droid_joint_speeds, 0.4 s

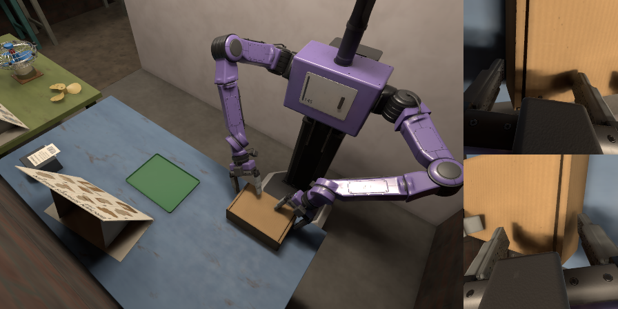R joints 123 21 19 113 -65 11 42, 503 -94 89, 35 53 -77, 22 -85 -48, 94. L joints 86 46 71 107 -88 -53 77, 503 89 80, 22 -37 -90, -8 -93 36, 94. Torso joints 773. Base. Camera 1029 174 1017, -53 -36 -77, -58 82 2

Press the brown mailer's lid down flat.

[0.00, 0.00, 0.00, 0.00, 0.00, 0.00, 0.00, 0.00, 0.01, -0.04, -0.01, -0.03, 0.06, -0.05, 0.00, 0.00, 0.000, 0.000, 0.000, 0.000]
